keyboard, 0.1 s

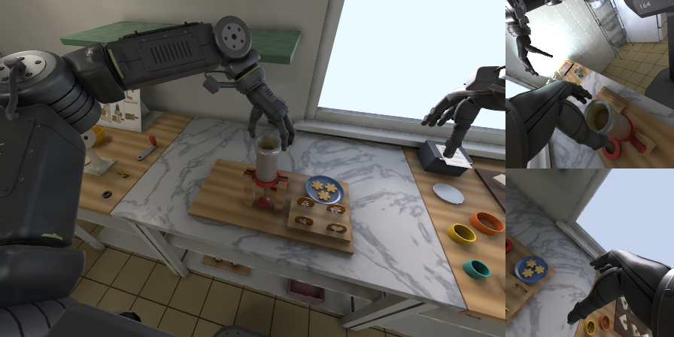R 344 220 300, 0 100 0, 25 0 97, 81, tips 13 -10 103, 18 89 104, 3 90 105, -11 90 102, -24 88 86. L 36 277 364, 0 100 0, -87 0 49, 70, tips 13 1 104, 21 -82 105, 5 -81 105, -8 -34 49, -19 -34 44. Base. Head 14 46. Camera 1359, 0 72 70, 100 0 0

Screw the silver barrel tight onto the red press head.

L> r1 w1 q12 z7 middle 0 1 0 ring 0 -1 3
